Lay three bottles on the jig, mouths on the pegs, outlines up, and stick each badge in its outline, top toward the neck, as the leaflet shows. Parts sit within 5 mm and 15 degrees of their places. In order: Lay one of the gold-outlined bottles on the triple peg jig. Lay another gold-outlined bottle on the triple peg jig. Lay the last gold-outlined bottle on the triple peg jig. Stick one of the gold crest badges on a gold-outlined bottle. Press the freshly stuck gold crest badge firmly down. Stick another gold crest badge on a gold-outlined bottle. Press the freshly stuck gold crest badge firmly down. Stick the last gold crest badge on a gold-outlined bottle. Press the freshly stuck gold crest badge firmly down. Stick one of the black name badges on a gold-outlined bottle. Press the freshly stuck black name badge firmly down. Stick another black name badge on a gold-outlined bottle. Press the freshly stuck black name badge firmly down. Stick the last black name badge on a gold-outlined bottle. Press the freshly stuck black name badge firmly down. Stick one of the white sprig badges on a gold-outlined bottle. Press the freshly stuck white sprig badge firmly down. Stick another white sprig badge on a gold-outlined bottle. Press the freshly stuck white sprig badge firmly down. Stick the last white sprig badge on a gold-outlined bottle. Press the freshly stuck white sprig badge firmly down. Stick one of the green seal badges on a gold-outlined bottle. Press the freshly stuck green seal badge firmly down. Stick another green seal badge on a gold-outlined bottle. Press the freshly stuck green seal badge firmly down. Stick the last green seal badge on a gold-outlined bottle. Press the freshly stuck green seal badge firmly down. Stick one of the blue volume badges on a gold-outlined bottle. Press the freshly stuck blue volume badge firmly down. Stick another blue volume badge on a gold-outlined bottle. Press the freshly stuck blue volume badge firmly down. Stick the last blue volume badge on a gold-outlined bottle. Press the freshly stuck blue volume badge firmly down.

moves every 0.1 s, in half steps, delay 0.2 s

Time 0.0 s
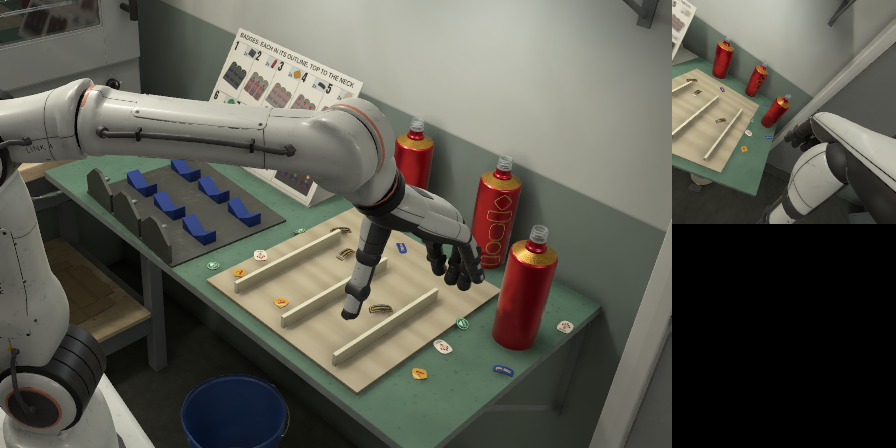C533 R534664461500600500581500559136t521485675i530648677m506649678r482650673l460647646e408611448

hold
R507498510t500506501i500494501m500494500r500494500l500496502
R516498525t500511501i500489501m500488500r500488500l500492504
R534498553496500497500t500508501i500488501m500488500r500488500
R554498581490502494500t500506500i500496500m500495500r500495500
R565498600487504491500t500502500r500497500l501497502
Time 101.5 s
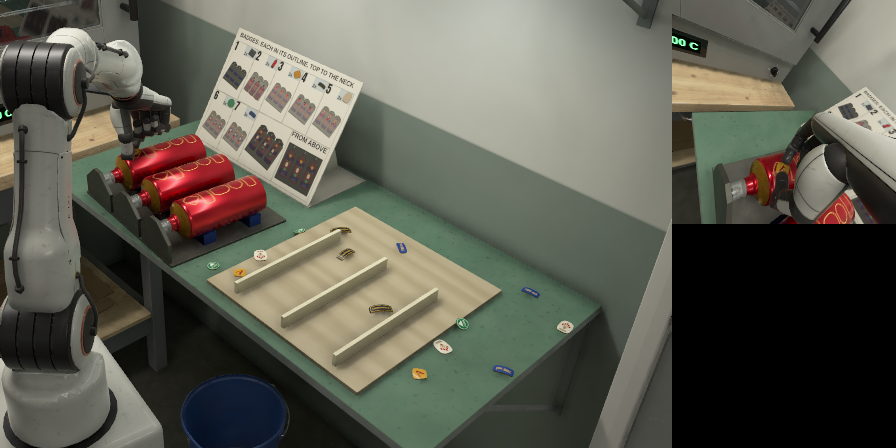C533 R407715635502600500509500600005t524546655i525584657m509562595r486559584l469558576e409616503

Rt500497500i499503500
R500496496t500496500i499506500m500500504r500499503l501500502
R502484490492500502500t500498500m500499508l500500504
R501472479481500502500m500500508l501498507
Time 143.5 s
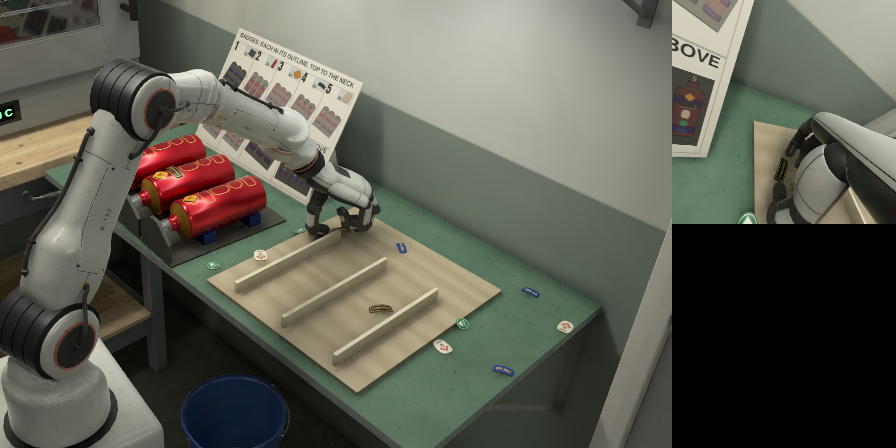C533 R521738601502600500597498524031t522530656i523602658m509562605r486557594l470556584e437626512

R498506496500500500500t501503500i501495500
Rt501505500i501496500
Ri500496501
Rt500503500i500498500r500500499
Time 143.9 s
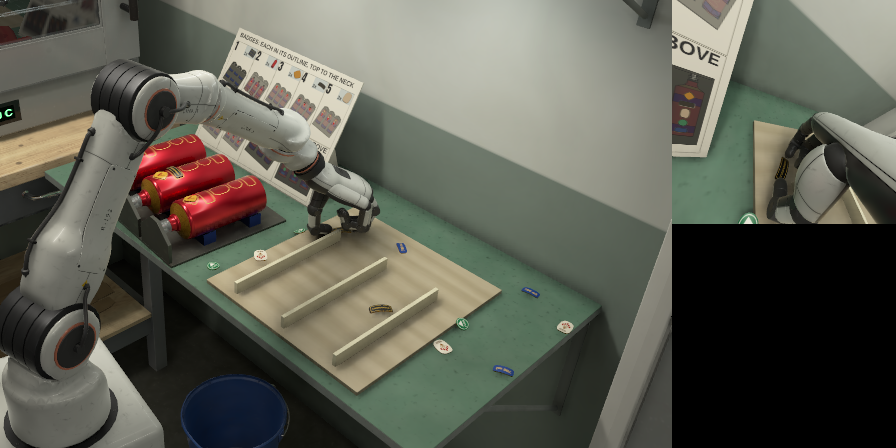C533 R521738601502600501597498524023t524536654i524598656m509562605r486557594l470556584e437626512

Rt501507498i501494498m500500496r500500496l500500497
Rt501512496i502489496l501500496
R498502496t501513496i502488495m500500495r500500496l501501496
R496488497i502487495m500500495r500500496l501501496
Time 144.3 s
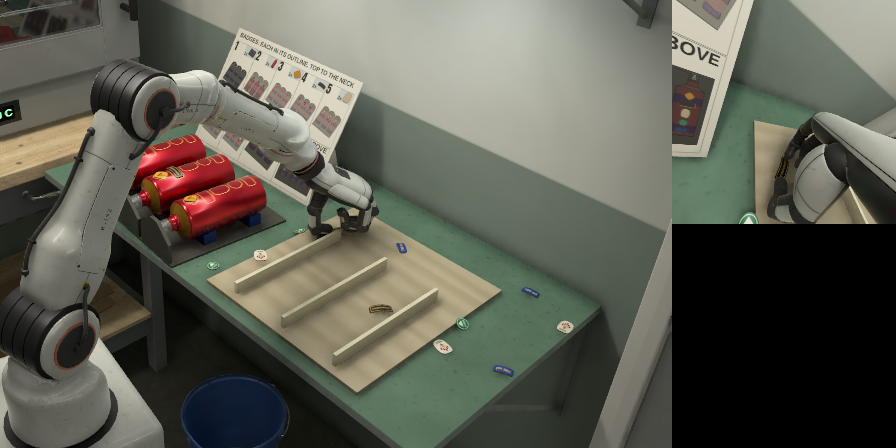C533 R521738601502600501597498524020t524538654i524596656m509562603r486557592l470556582e437626512

R492468497500502500500r500500496
R476434496500512500500t501511496i502490496m500500496r500501496l500501497
R457414494500522500500t501506497i501494498m500500496r500501496l500501497
R435416493498532501500t500505498i500495499m500500496r500501496l500501497
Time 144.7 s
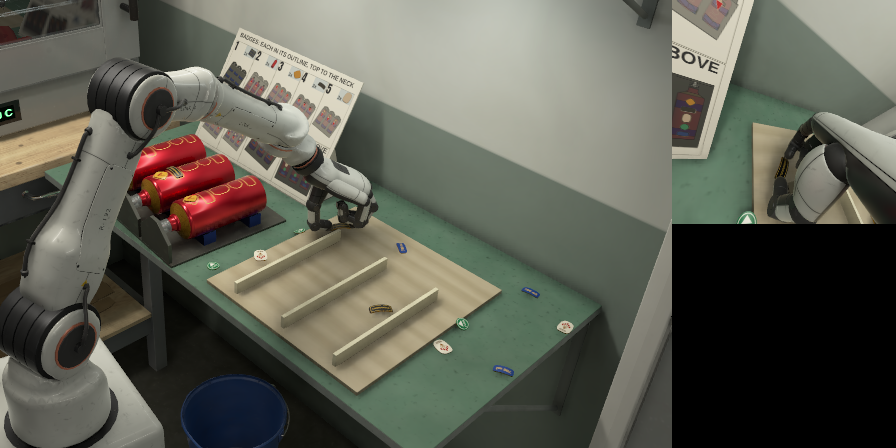C533 R520734601502600501598498522020t524538655i524595656m509562597r486557587l470557578e436625511

R417432493498540501500t500506498i500494498m500500496r500501496l500501497
R404448492498546501500t500507498i501493498m500500496r500501497l500501497
R397462489497552504500t501508497m500501497r499501497l500501498
R394474490497554504500t501509497i502491497m500502498r499502498
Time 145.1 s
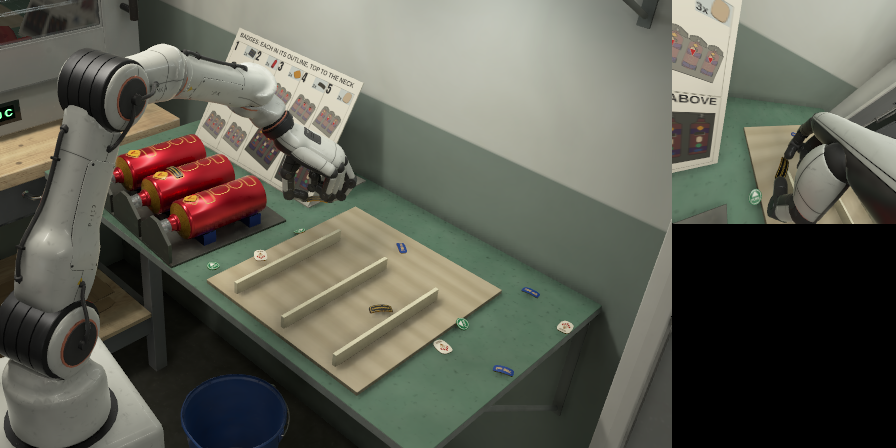C533 R505717600503600501600497495020t524538655i524595656m509562592r486558582l469558574e428620507

R392480491497556504500i502491496
R387486489495556504500t501510497i502490496m500501499r500502499
R384490488495554504500i501490496
R377492487497548504500
